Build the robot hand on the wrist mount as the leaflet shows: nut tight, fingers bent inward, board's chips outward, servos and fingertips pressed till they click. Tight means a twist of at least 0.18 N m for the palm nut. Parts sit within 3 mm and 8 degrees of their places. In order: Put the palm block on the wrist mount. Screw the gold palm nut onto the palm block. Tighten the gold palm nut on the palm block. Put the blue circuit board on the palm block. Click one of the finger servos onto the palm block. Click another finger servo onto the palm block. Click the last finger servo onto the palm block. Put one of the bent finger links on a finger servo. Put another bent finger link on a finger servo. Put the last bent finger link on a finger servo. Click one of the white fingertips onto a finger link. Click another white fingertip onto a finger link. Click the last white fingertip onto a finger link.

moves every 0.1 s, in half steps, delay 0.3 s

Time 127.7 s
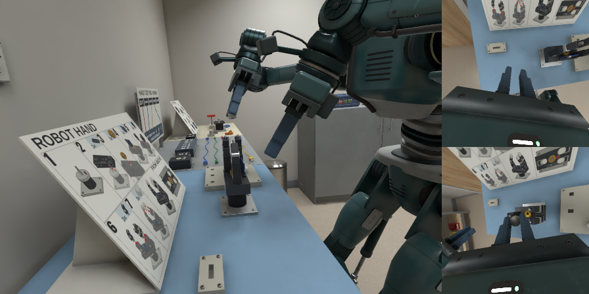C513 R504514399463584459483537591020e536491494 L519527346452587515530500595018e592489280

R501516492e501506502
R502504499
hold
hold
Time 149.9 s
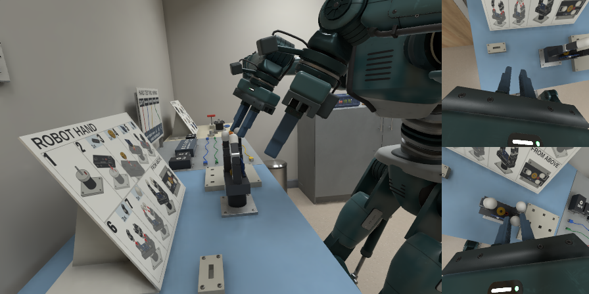C513 R507526404449586508448463577020e532482475 L519527346452586515530500595018e592488280

hold
hold
hold
R498512504
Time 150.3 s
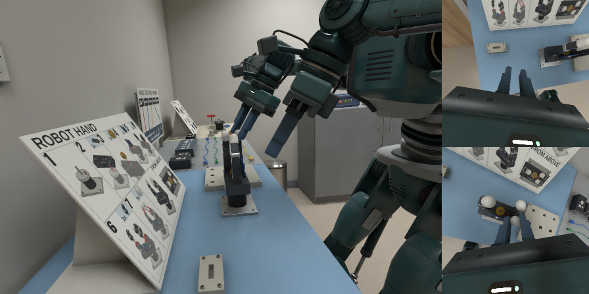C513 R507527405448585507449462577020e532483476 L519527346452586515530500595018e592488280

R498508501
R500504500
R499500498
hold
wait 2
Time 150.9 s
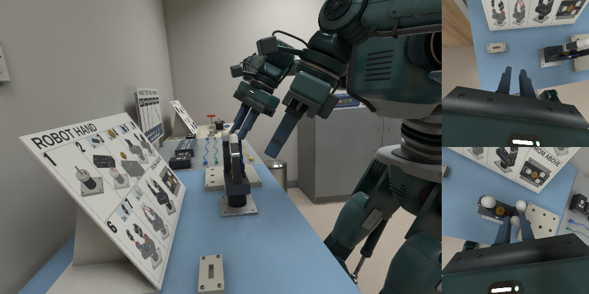C513 R507527405449586508448463577020e532483475 L519527346452587515530500595018e592489280

R502498499500500500510
R502498499500500500508
hold
hold
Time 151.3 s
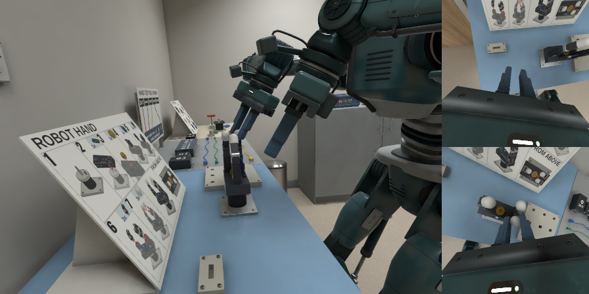C513 R507527405450586508448463577020e532483475 L519527346452587515530500595018e592489280

R499496498
R498488494
R500478490
R502472489497500500500
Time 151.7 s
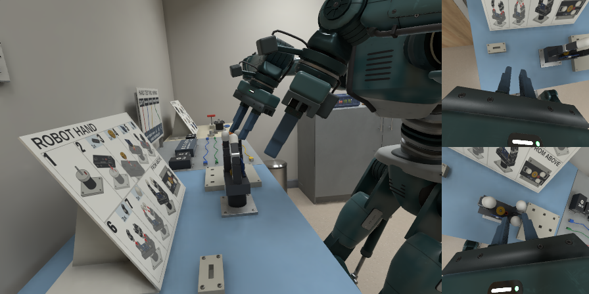C513 R507527404450586508448463577028e532482475 L519527346452587515530500595018e592488280

R502472503494502499500
R506476525489504498500
R509482550482504496500
R511488571476506495500
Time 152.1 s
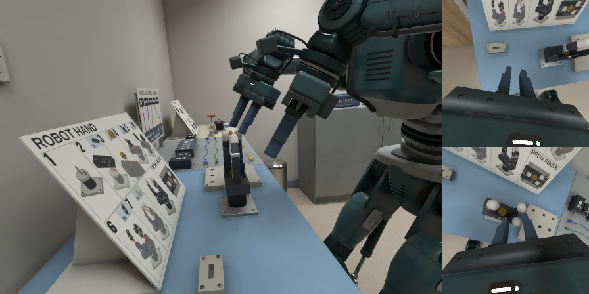C513 R508521403450586507448464578028e532480474 L519527346452587515530500595018e592488280

R512494585472506495500
R516498590471508494500
R515504585474508494500
R512510575476506495500
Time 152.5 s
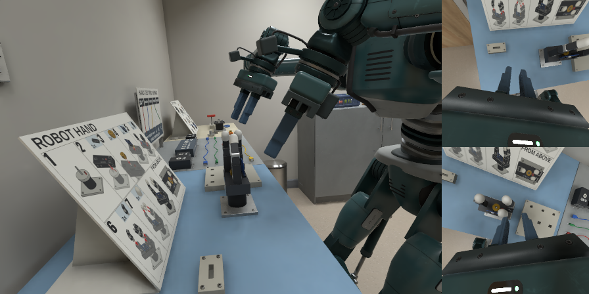C513 R510519415452588496450477584028e534481488 L519527346452587515530500595018e592488280

R508512556480504497500
R505512534487502499500
R502510516494502499500
R501506504
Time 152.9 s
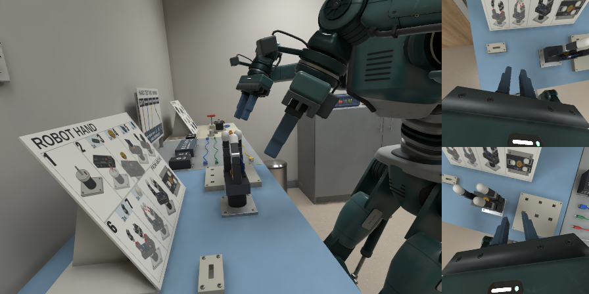C513 R513520432455587481454496589028e546488513 L519527346452586515530500595018e593488280

hold
hold
hold
hold
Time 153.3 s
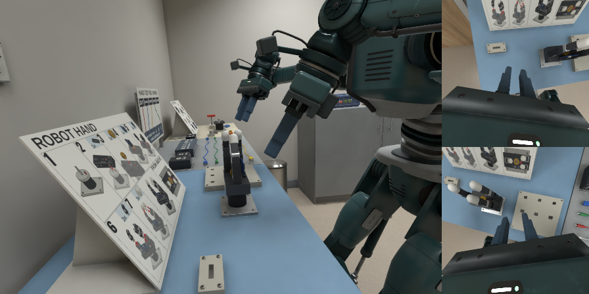C513 R513521435455586477455500589028e551490520 L519527346452587515530500595018e592488280

hold
hold
hold
hold
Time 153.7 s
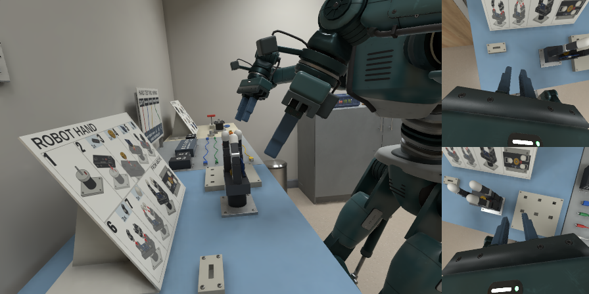C513 R513521435455586478455499589028e551490520 L519527346452587515530500595018e592488280

hold
hold
hold
hold
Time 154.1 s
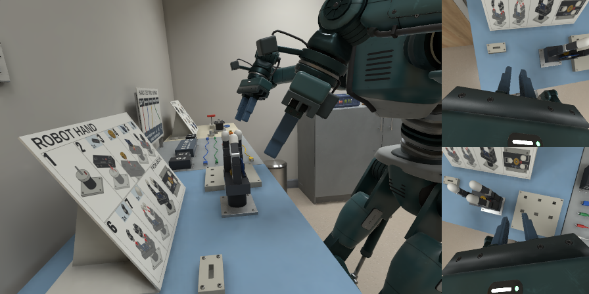C513 R513521435455586478455499589028e551490520 L519527346452587515530500595018e592488280

done
